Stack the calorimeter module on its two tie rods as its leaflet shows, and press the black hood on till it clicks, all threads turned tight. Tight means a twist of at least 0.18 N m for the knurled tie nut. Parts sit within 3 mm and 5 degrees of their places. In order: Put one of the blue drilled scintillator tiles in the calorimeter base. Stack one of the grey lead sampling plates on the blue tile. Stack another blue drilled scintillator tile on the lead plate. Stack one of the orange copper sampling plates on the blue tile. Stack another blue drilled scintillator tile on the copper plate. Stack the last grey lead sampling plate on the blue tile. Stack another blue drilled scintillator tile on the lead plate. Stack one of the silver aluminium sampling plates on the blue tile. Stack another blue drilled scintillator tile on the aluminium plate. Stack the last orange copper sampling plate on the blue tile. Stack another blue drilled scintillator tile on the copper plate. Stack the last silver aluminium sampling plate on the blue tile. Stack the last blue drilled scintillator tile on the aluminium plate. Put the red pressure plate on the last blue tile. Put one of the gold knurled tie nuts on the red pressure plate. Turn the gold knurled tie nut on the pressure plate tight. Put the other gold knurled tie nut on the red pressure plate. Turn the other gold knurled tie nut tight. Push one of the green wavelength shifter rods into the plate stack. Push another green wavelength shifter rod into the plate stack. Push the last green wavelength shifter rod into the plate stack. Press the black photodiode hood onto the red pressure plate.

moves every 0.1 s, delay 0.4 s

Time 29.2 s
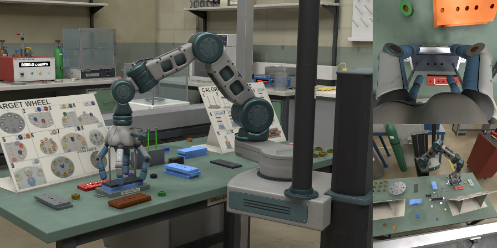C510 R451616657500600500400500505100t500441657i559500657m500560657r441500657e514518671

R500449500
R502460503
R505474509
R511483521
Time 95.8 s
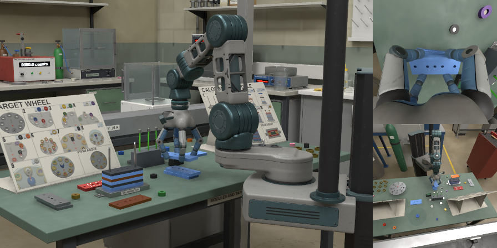C510 R494608703500600500480500598070t500456657i544500657m500545657r455500657e529505654

R458457471500469500500
R455464467499471500500
R452473463499472500500
R450483460499472500500
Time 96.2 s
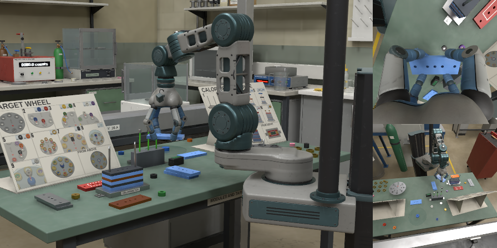C510 R481588693500600500438500579070t500456657i544500657m500545657r455500657e533504646

R451492457500472500500
R458500462500475500500
R470506472500479501500
R483508484499485501500
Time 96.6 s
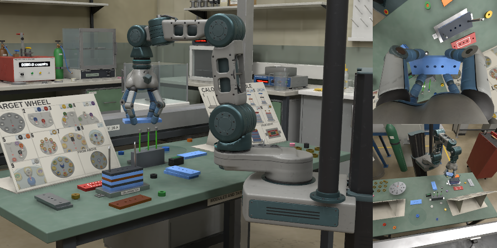C510 R464575681500600500414500550070t500456657i544500657m500545657r455500657e527505645

R493506493499490501500
R497504498500495501500
R500502500500498500500
hold
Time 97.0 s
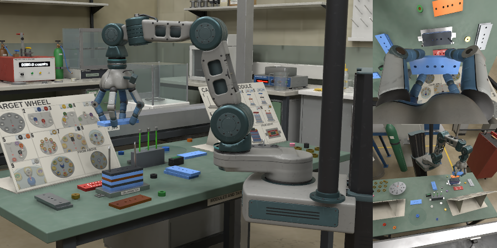C510 R446574665501600500401501513070t500456657i544500657m500545657r455500657e516507644

hold
hold
R506506494
R512513488
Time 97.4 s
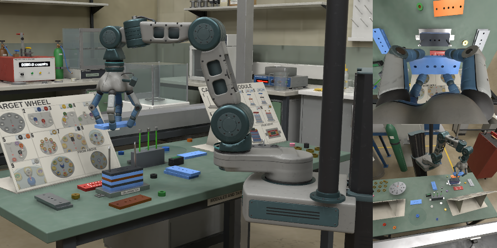C510 R445576664500600500400500506070t500456657i544500657m500545657r455500657e514507644

R514520484
R513523486500501501500
R508521492
R503517497500500500500
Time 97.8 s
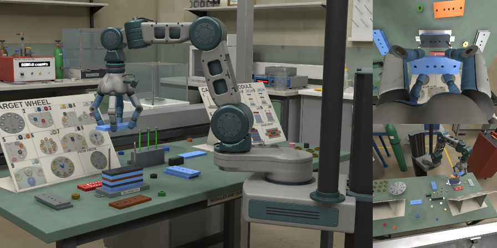C510 R447578662500600500400500506070t500456657i544500657m500545657r455500657e515507644

R500514500
R500513500
R500507500
R501503500
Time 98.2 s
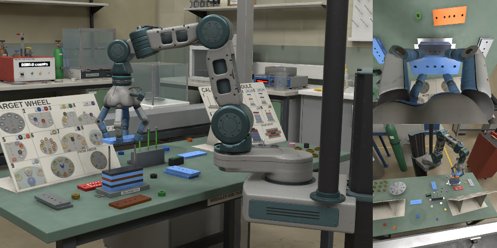C510 R451586657499600500400499507070t500456657i544500657m500545657r455500657e520506640

hold
hold
hold
hold
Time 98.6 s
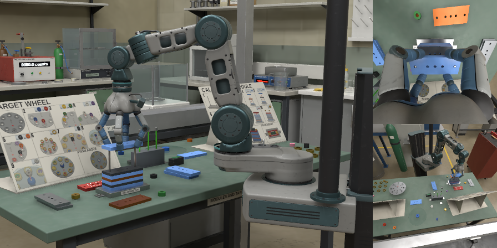C510 R451591657500600500400500507070t500456657i544500657m500545657r455500657e518506641

R500511500
R500523500
R500532500t500514497m499476493
R500534500m499476493
R500527500m499476493
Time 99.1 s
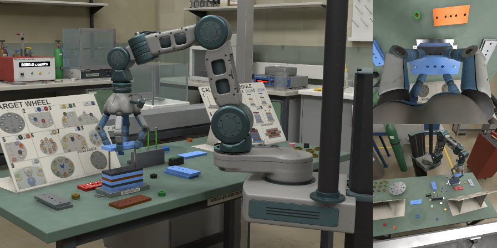C510 R451591657500600500400500507070t500456657i544500657m500545657r455500657e519506641

R500517500m499476492
R501508500m499476492
Rm499476492
Rm499476493
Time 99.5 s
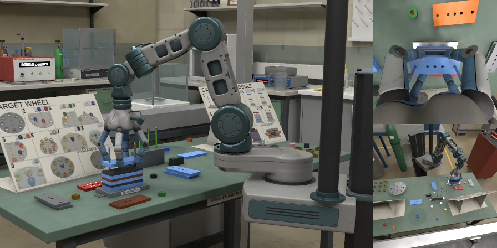C510 R451605657500600500400500507070t500456657i544500657m500545657r455500657e514507642

Rm499476493
Rm499476493
Rt500507498i488500497m499488497r513500497
Rt500499500i500500499m500500499r501500500
Rt500498500i502500500m500502500r498500500
Rt500496500i504500500m500504500r496500500
Rt500490500i510500500m500510500r490500500
Rt500485500i515500500m500515500r485500500
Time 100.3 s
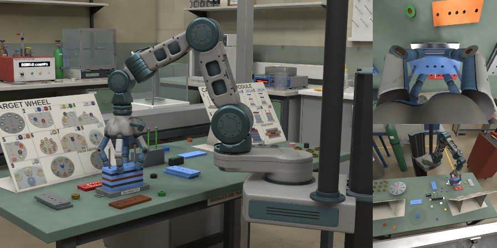C510 R451608657500600500400500507072t500455657i546500657m500546657r454500657e513508642

Rt500489500i511500500m500511500r489500500
Rt500496500i505500500m500505500r495500500
hold
hold
R500494500
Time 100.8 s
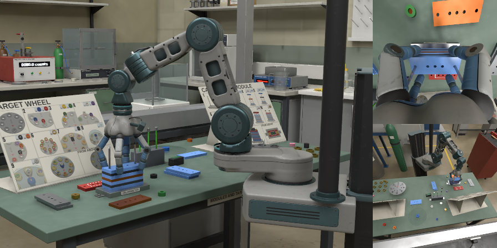C510 R451608657500600500400500507097t500442657i557500657m500557657r442500658e513508642

R500484500
R499470500
R500458500e513496493
R500456500
R500465500
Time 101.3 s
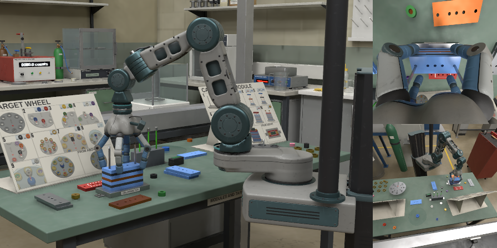C510 R451607657500600500400500507101t500440657i560500657m500560657r440500657e513508642

R497476498500495499500
R492484495500488499500
R482486486500481500500
R468485476500475500500
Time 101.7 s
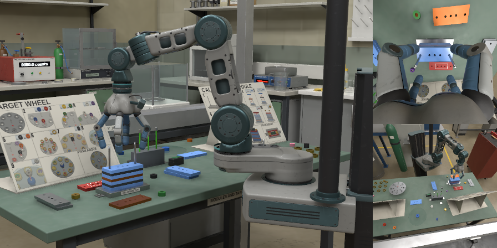C510 R451589657499600500400499507101t500440657i560500657m500560657r440500657e518506640

R458486468500471500500
R454491465500469500500
R455497467500469500500
R459505471500469500500
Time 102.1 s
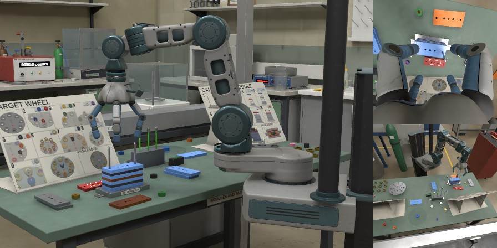C510 R445582653500600500401500486101t500440657i560500657m500560657r440500657e517506640

R462516474500469501500
R465526476500469501500
R468535479499469501500
R470542481499469501500
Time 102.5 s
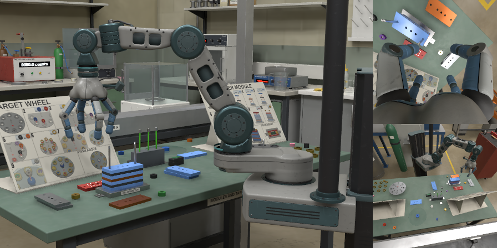C510 R427578640501600500417501444101t500440657i560500657m500560657r440500657e500513637

R473544485500470501500
R478543489500471501500
R485535493500476501500
R492523498500482501500
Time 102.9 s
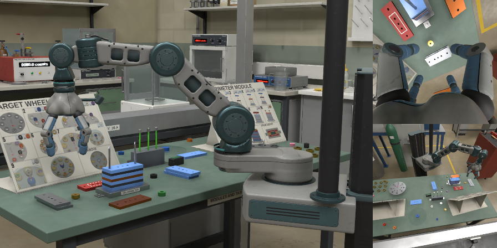C510 R412590630501600500451500413101t500440657i560500657m500560657r440500657e485525634

R496512499500489501500
hold
hold
hold
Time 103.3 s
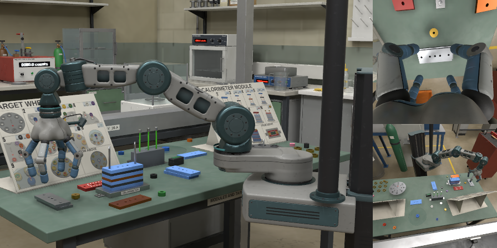C510 R404606626501600500488500401101t500440657i560500657m500560657r440500657e476538632

hold
R500510500t500505500i495500500m500495500r505500500
R500520499i493500500m500493500r507500500
R500529498i496500500m500496500r504500500
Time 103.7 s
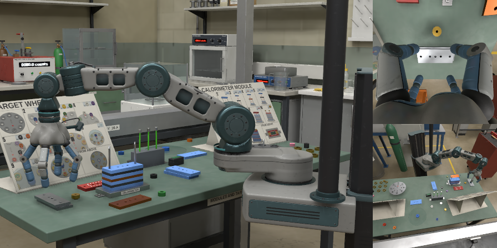C510 R404608625500600500494500400101t500440657i560500657m500560657r440500657e475539631

R499531498t500506500i491500500m500491500r509500499
R500526499t500500501i500500501m500500501r501500500
R500517500t500499500m500501500r499500500
hold
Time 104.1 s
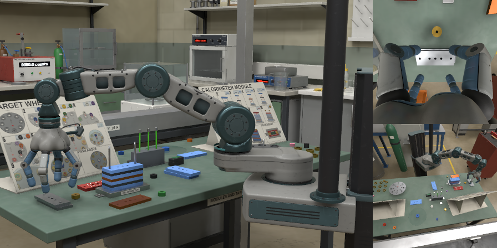C510 R404614625500600500494500400092t500444657i555500657m500555657r445500657e475540632

R500502500t500499500i502500500m500502500
hold
hold
hold
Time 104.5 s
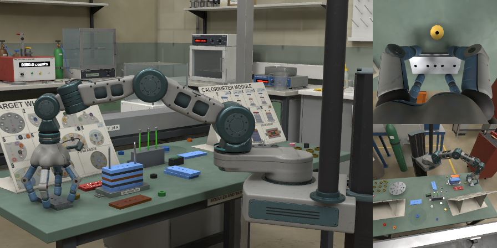C510 R404624625501600500494500400089t500446657i554500658m500554658r447500657e473543631

Rt500505500i495500500m500495500r505500500
hold
Rt500505500i495500500m500495500r505500500
Rt500505500i494500500m500495500r505500500
Rt500505500m500495500r505500500
Rt500500499i500500499m500495500r505500500
Rt500498500m500495500r505500500
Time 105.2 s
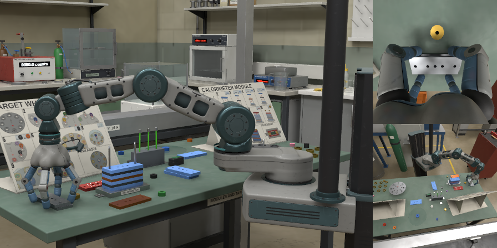C510 R403624625500600500494500400085t500448658i552500658m500552658r449500657e473543631

Rt500504499i493500499m500495499r504500499
Rt500512498i482500497m500488497r513500497
Rt500519496i473500493m500479494r521500494
Rt500518495i473500492m500476492r524500492
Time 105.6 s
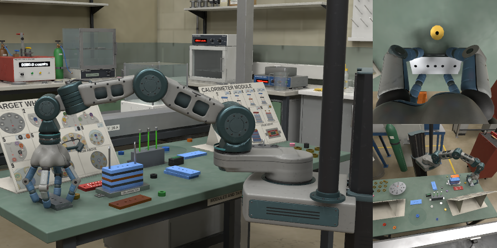C510 R403624625500600500494500400076t500451657i549500658m500547658r454500658e473543631

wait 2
R500499500i475499492
Ri475499492r523499493
R500498500
R500497500
R500496500
R500493500
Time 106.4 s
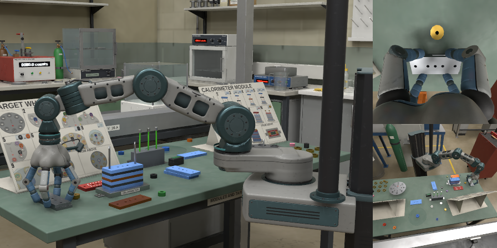C510 R403624625500600500494500400070t500455657i545500657m500544657r456500657e473543631

R500487500
R501482501499505500500
R503480503499512500500
R506474508500519500500
